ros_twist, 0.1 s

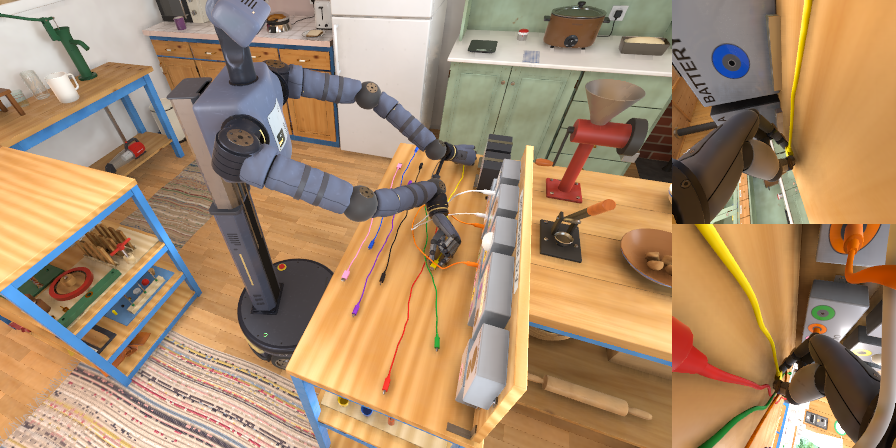R 594 -240 872, -46 -68 -57, 83 -56 1, 4, tips 15 34 124, 16 60 126, 7 45 63, -10 41 57, -22 41 52. L 770 282 871, 25 78 -57, -95 30 -1, 4, tips 15 -33 124, 15 -61 126, 6 -45 63, -10 -43 57, -22 -41 51. Base. Camera 400 -912 1691, -11 71 -70, 99 8 -7

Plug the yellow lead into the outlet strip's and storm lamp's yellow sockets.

right_twist: {linear: {x: 0.072, y: 0.106, z: 0.034}, angular: {x: 0.00, y: 0.00, z: 0.00}}
right_gripper: {position: 0.000}
right_thumb: {thumb_x: 0.000, thumb_y: 0.000, thumb_z: 0.000}
right_index: {index_x: 0.000, index_y: 0.000, index_z: 0.000}
right_middle: {middle_x: 0.000, middle_y: 0.000, middle_z: 0.000}
right_ring: {ring_x: 0.000, ring_y: 0.000, ring_z: 0.000}
right_little: {little_x: -0.004, little_y: 0.010, little_z: -0.008}
left_twist: {linear: {x: -0.009, y: -0.006, z: 0.097}, angular: {x: 0.00, y: 0.00, z: 0.00}}
left_gripper: {position: 0.000}
left_thumb: {thumb_x: 0.000, thumb_y: 0.000, thumb_z: 0.000}
left_index: {index_x: 0.000, index_y: 0.000, index_z: 0.000}
left_middle: {middle_x: 0.000, middle_y: 0.000, middle_z: 0.000}
left_ring: {ring_x: 0.000, ring_y: 0.000, ring_z: 0.000}
left_little: {little_x: 0.000, little_y: 0.000, little_z: 0.000}
cmd_vel: {linear: {x: 0.000, y: 0.000}, angular: {z: 0.00}}
